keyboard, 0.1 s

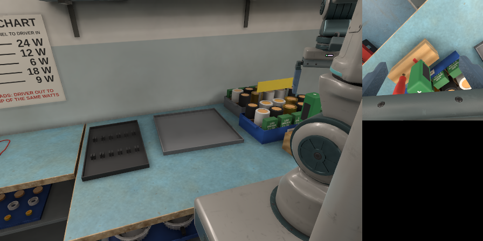R 396 223 607, 0 100 0, -94 0 34, 110. Base. Camera 486, -1 45 89, 100 3 0

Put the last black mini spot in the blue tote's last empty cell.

esc
